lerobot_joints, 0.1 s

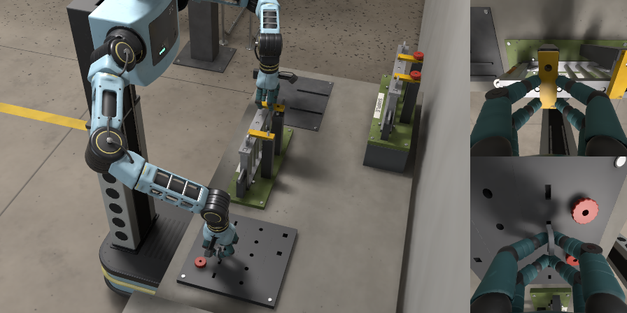R joints 38 68 -63 79 -93 64 6, 437 -422 40, 0 17 -98, -100 0 0, 0, tips 18 -6 130, 19 9 131, -19 4 130, -19 -5 130. L joints 75 30 -84 104 -103 92 -16, 429 60 201, 0 0 -100, 0 -100 0, 17, tips 19 16 130, 19 -17 130, -19 -17 130, -19 16 130. Torso joints 809. Base. Camera 779 -1359 1319, -23 70 -68, 95 31 0
{"right_j1.pos": 38.4, "right_j2.pos": 67.8, "right_j3.pos": -62.7, "right_j4.pos": 79.4, "right_j5.pos": -93.5, "right_j6.pos": 64.5, "right_j7.pos": 5.7, "right_grip.pos": 0, "right_thumb_x.pos": 18.0, "right_thumb_y.pos": -6.1, "right_thumb_z.pos": 129.7, "right_index_x.pos": 18.6, "right_index_y.pos": 8.8, "right_index_z.pos": 131.0, "right_middle_x.pos": -18.6, "right_middle_y.pos": 4.4, "right_middle_z.pos": 129.7, "right_ring_x.pos": -18.6, "right_ring_y.pos": -4.8, "right_ring_z.pos": 129.5, "left_j1.pos": 74.9, "left_j2.pos": 29.6, "left_j3.pos": -83.6, "left_j4.pos": 104.5, "left_j5.pos": -103.1, "left_j6.pos": 91.7, "left_j7.pos": -16.0, "left_grip.pos": 15, "left_thumb_x.pos": 18.5, "left_thumb_y.pos": 16.0, "left_thumb_z.pos": 130.0, "left_index_x.pos": 18.6, "left_index_y.pos": -17.2, "left_index_z.pos": 130.3, "left_middle_x.pos": -18.6, "left_middle_y.pos": -16.9, "left_middle_z.pos": 130.1, "left_ring_x.pos": -18.6, "left_ring_y.pos": 16.3, "left_ring_z.pos": 130.1, "t1.pos": 808.6, "forward.pos": 0.0, "left.pos": 0.0, "turn_left.pos": 0.0}

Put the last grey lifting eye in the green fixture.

{"right_j1.pos": 38.4, "right_j2.pos": 67.8, "right_j3.pos": -62.7, "right_j4.pos": 79.5, "right_j5.pos": -93.5, "right_j6.pos": 64.5, "right_j7.pos": 5.8, "right_grip.pos": 0, "right_thumb_x.pos": 18.2, "right_thumb_y.pos": 20.9, "right_thumb_z.pos": 111.7, "right_index_x.pos": 18.6, "right_index_y.pos": -33.2, "right_index_z.pos": 95.0, "right_middle_x.pos": -18.6, "right_middle_y.pos": -33.0, "right_middle_z.pos": 96.0, "right_ring_x.pos": -18.6, "right_ring_y.pos": 32.6, "right_ring_z.pos": 96.7, "left_j1.pos": 73.9, "left_j2.pos": 29.5, "left_j3.pos": -84.5, "left_j4.pos": 104.0, "left_j5.pos": -104.4, "left_j6.pos": 90.5, "left_j7.pos": -16.1, "left_grip.pos": 2, "left_thumb_x.pos": 18.5, "left_thumb_y.pos": -8.6, "left_thumb_z.pos": 117.4, "left_index_x.pos": 18.6, "left_index_y.pos": 21.7, "left_index_z.pos": 104.9, "left_middle_x.pos": -18.6, "left_middle_y.pos": 21.0, "left_middle_z.pos": 104.2, "left_ring_x.pos": -18.6, "left_ring_y.pos": -20.7, "left_ring_z.pos": 106.6, "t1.pos": 808.6, "forward.pos": -0.1, "left.pos": 0.2, "turn_left.pos": 0.0}
